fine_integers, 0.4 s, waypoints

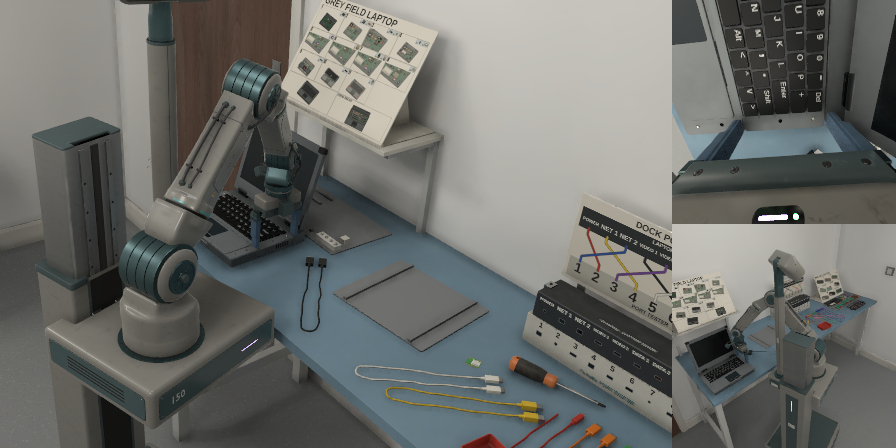R -56 494 48, -1 -3 -100, 24 97 -3, 110. Base. Camera 963 -824 1013, -47 74 -48, 82 57 8
-5624,49434,4777,-3793,-31143,427,10996,0,0,0

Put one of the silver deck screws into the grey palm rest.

-5570,49339,8796,-3796,-31112,407,11000,-2,0,2
